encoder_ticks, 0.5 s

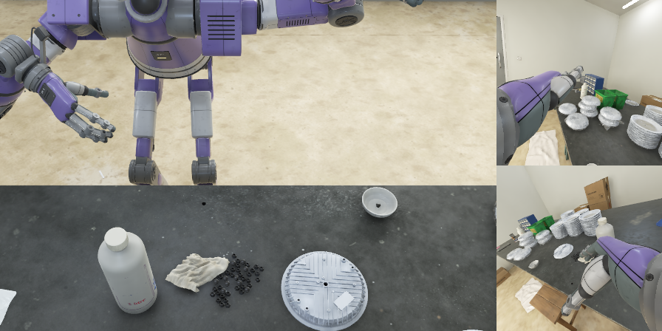R joints 86 44 -17 129 -93 78 -111, 445 -56 253, -22 77 -59, 96 27 0, 96, tips 15 -12 123, 21 106 124, 4 106 125, -13 107 122. L joints -41 84 136 132 49 -110 95, 373 493 422, 75 25 -61, -3 -91 -41, 29, tips 59 -101 76, 25 -139 103, 4 -151 104, -18 -142 101. Torso joints 259. Camera 1236 244 1003, -65 1 -76, 0 100 1
3025,2551,1857,3516,995,2932,784,96,15,-12,123,21,106,124,4,106,125,-13,107,122,1585,3001,3597,3549,2603,799,3131,29,59,-101,76,25,-139,103,4,-151,104,-18,-142,101,259

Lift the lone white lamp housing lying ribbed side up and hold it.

3025,2551,1858,3516,995,2932,784,96,15,-12,123,21,106,124,4,106,125,-13,107,122,1585,3001,3597,3549,2602,799,3130,0,23,-47,82,17,-53,126,6,-44,76,-10,-40,70,259
